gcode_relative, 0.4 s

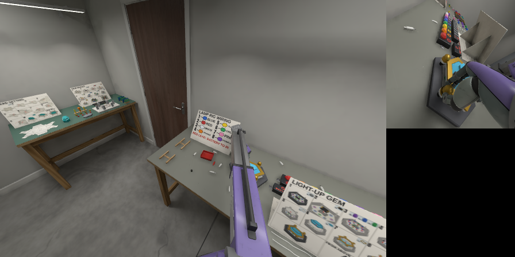R 649 -390 941, 0 0 -100, -94 -35 0, 17, tips 17 31 121, 24 63 123, 7 64 123, -8 29 64, -17 31 56. Base. Camera 43 150 1703, 80 -17 -57, -21 -98 0

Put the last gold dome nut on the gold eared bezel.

G91 G1 X-0.5 Y-1.0 Z-3.2 A-0.4 B0.0 C24.3 S19.0
M100 (thumb) 1.8 -12.7 4.1
M100 (index) 1.7 9.6 2.1
M100 (middle) 0.6 9.0 3.0
M100 (ring) -0.7 -0.1 1.8
M100 (little) 0.4 -0.1 -0.9
